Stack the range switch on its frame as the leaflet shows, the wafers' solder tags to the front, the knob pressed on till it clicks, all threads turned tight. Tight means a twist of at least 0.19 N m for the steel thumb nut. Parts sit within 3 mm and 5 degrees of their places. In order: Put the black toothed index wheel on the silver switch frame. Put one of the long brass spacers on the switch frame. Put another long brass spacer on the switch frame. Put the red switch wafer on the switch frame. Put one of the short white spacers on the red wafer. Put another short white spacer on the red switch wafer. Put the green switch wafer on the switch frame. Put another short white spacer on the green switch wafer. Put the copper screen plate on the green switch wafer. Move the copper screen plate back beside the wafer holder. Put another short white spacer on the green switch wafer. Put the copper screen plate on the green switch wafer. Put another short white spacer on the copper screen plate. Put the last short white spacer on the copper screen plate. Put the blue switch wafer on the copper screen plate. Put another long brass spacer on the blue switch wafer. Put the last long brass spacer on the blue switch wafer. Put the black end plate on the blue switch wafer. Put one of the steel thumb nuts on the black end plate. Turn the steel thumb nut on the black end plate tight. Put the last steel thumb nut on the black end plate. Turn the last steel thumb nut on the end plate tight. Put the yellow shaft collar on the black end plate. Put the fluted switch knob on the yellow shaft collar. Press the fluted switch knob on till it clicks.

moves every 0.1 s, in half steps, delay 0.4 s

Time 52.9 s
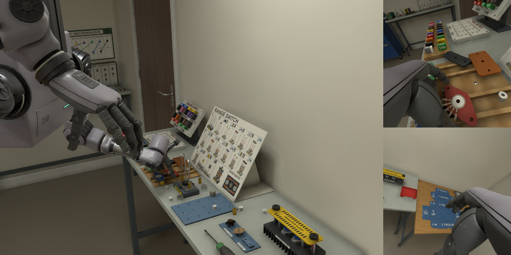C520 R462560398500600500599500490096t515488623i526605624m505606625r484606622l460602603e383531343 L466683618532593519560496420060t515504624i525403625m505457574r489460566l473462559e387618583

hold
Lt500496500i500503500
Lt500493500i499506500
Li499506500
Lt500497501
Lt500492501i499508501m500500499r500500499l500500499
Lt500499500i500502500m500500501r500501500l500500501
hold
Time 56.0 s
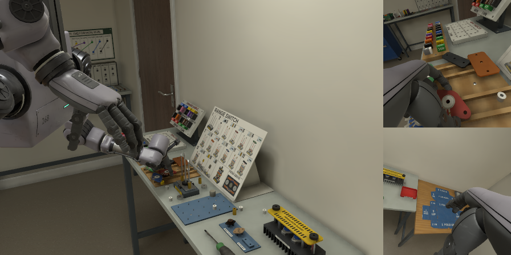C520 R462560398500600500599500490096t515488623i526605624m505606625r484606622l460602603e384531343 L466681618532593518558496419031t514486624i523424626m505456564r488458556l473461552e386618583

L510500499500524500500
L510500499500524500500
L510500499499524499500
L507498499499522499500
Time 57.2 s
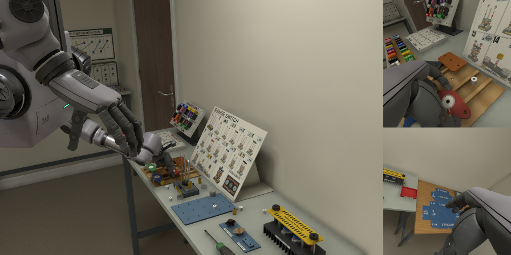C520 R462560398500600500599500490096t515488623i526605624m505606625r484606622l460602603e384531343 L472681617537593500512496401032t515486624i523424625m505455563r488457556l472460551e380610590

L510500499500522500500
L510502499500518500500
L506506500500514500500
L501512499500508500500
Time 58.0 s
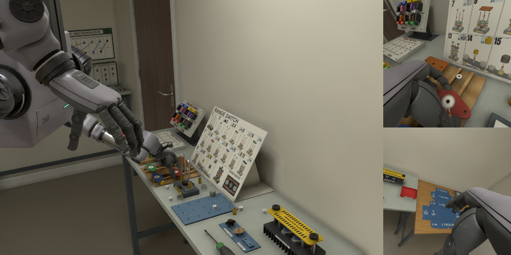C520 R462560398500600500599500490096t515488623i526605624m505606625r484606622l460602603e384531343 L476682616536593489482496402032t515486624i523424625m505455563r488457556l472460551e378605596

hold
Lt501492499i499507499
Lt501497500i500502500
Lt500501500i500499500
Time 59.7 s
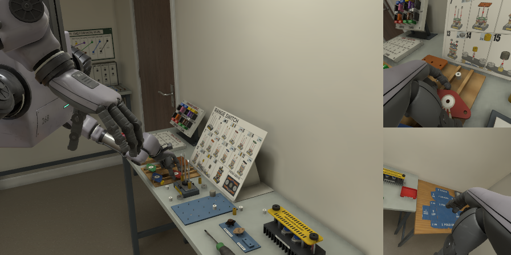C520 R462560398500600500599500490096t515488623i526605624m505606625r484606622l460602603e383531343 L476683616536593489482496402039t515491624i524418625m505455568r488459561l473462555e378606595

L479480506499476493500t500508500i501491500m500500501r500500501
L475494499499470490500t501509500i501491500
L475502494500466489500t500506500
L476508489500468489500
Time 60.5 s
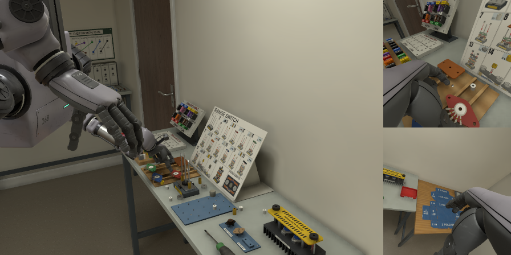C520 R462560398500600500599500490096t515488623i526605624m505606625r484606622l460602603e383531343 L470674617545589499508495400053t515500624i525407625m505456574r489460566l473462559e375599600

hold
hold
hold
L507510502
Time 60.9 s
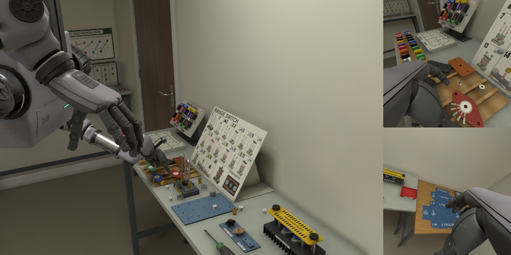C520 R462560398500600500599500490096t515488623i526605624m505606625r484606622l460602603e383531343 L466676616550587508523495403054t515500624i525407625m505456574r489460566l473462559e372606592

L515522505
L518528505
L517528506499498499500
L513524505
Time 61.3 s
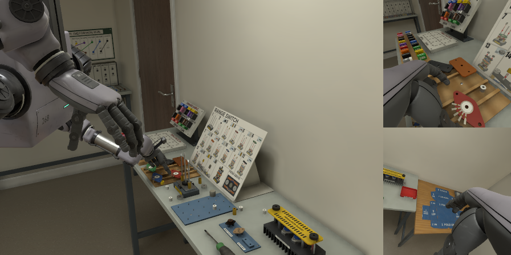C520 R462560398500600500599500490096t515488623i526605624m505606625r484606622l460602603e383531343 L466676616549587508524496403054t515500624i525407625m505456574r489460566l473462559e372606591

L510520502
L506510500
hold
hold
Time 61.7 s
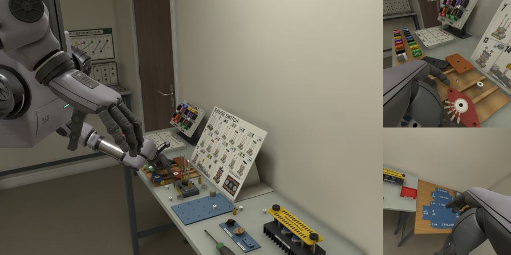C520 R462560398500600500599500490096t515488623i526605624m505606625r484606622l460602603e383531343 L470681617550586508524495403054t515500624i525407625m505456574r489460566l473462559e375611587

L500500500t500496500i499505500
Lt500495500i499506500
Lt500495500
Li500504500
Lt500493500i499508500m500500498r500500498l500500499
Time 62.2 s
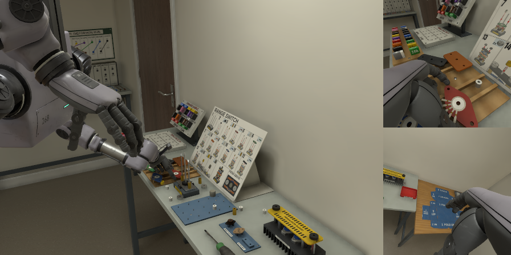C520 R462560398500600500599500490096t515488623i526605624m505606625r484606622l460602603e383531343 L471684617550586508524495403054t515500624i525407625m505456574r489460566l473462559e377613585

Lt500489500i499512500m500500497r500500497l500500497
Lt501488500i499512500m500500497
Lt501489500i499510500m500500497r500500497
Lt502492500i500507500m500500497r500500497l500500498
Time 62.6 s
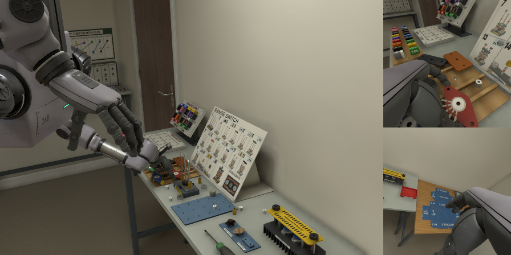C520 R462560398500600500599500490096t515488623i526605624m505606625r484606622l460602603e383531343 L471684617550586508524495403047t515496624i524412625m505456574r489460566l473462559e377613585

Lt502494500i500505500m500500497l500500498
Lt502495500i500504500m500500497r500499498
Lt500497500i500502500m500500499
Lt499500500i500501500m500500502r500500501l500500501
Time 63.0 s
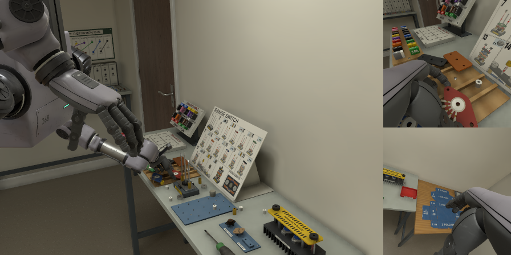C520 R462560398500600500599500490096t515488623i526605624m505606625r484606622l460602603e383531343 L471684617550586508524495403045t514495624i524414626m505456570r489460562l473462556e377613585

Li500500501
Lt500501500i500499500
Lt500501500
hold
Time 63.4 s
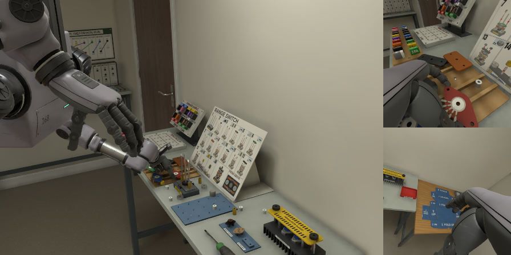C520 R462560398500600500599500490096t515488623i526605624m505606625r484606622l460602603e383531343 L471684617550586508524495403046t515496624i524413625m505456567r488459560l473462554e377613585

L499500499500496500500t500501500
L496500498500488500500
L496500498500486500500
hold
hold
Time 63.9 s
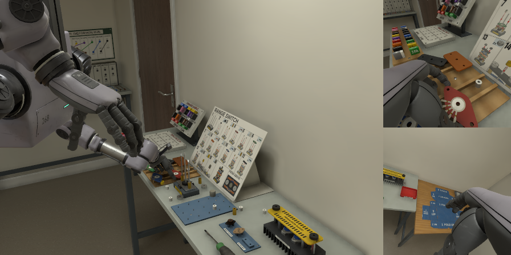C520 R462560398500600500599500490096t515488623i526605624m505606625r484606622l460602603e383531343 L471684617550586508524495403048t514497624i524412626m505456570r489460561l473462555e377613585

hold
Lt501496500i500502500m500500505r500500505l500500504
Li500504500m500500504
Lt501491501i499509500m500500501r500500502l500500502
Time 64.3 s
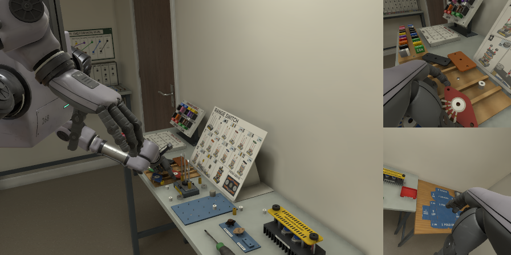C520 R462560398500600500599500490096t515488623i526605624m505606625r484606622l460602603e383531343 L470684617549586512531495405049t514498624i524412625m505456570r489460561l473462555e378615584

Lt501488501i499513500m500500497r500500497l500500498
Lr500500497
Lt500487500i499512500m500500497r500500497l500500498
Lm500500497r500500497l500500498
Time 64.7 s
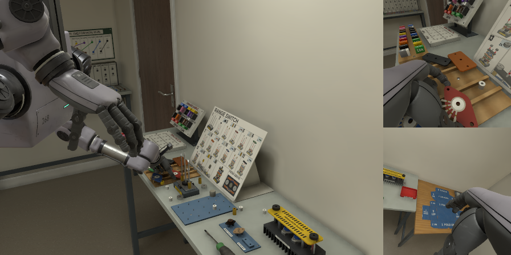C520 R462560398500600500599500490096t515488623i526605624m505606625r484606622l460602603e383531343 L470684617549586512531495405046t515496624i524413625m505456573r489460566l473462559e378615584

Lm500500497l500500498
Lt501488500i499512499m500500497r500500497l500500498
hold
Lt502488500m500500497r500499497l500499498
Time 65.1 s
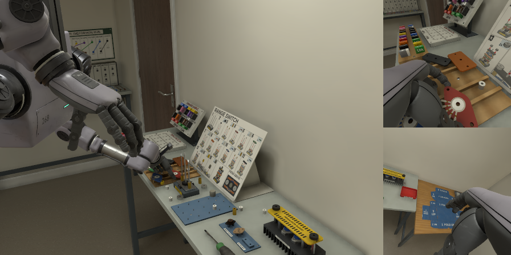C520 R462560398500600500599500490096t515488623i526605624m505606625r484606622l460602603e383531343 L470684617549586512531495405045t514495625i524414626m505456570r489460562l473462556e378615584

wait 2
L500488500m500499498r500499499l500499498
L500474497
L497466491499502501500
L496462479
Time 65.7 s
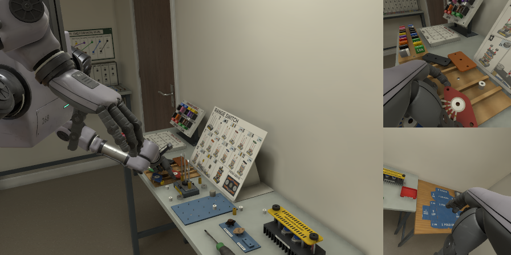C520 R462560398500600500599500490096t515488623i526605624m505606625r484606622l460602603e384531343 L470684617549586512531495405045t514495625i524414626m505456565r488459557l473461553e378615584

L494448462499506501500
L493438446499508501500
L493428435499508501500
L498428431497508503500
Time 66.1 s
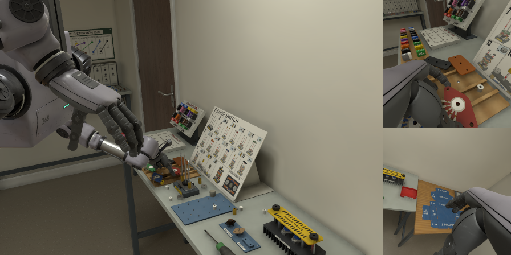C520 R462560398500600500599500490096t515488623i526605624m505606625r484606622l460602603e384531343 L470679616549587511531495405045t514495625i524414626m505455563r488458556l472460551e377613586

L506426428499508501500
L513426430
L520430434501502499500
L524434441
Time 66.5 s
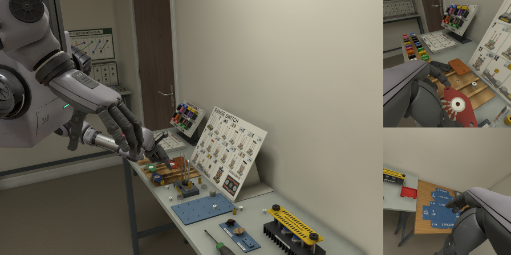C520 R462560398500600500599500490096t515488623i526605624m505606625r484606622l460602603e384531343 L468665604548587507526494404045t514495625i524414626m505455563r488458556l472460551e372610587

L521450455503500497500
L514466471
L506482486
L502494496
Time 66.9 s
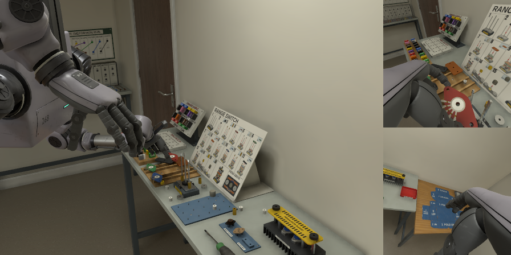C520 R462560398500600500599500490096t515488623i526605624m505606625r484606622l460602603e383531343 L471650590548587506523494403045t514495625i524414626m505455563r488458556l472460551e373618575

hold
hold
hold
hold
